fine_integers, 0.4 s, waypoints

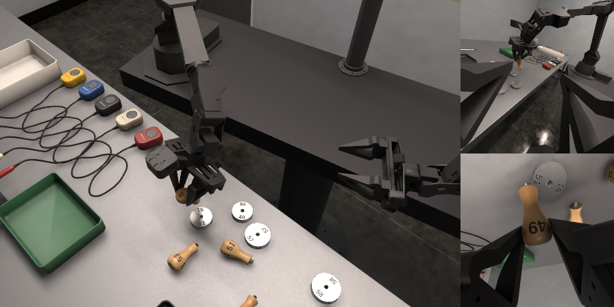R 468 -134 78, 39 -12 -91, 27 96 -1, 32. L 285 131 175, 35 -94 0, -94 -35 1, 66. Camera 796 194 756, -54 -35 -76, -53 85 -1
46832,-13416,7848,3745,26972,-941,3161,28522,13071,17489,14674,-10125,14632,6600

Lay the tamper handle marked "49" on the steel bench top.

47315,-16135,6478,4451,31256,98,2161,28532,13048,17467,14687,-10140,14629,6600
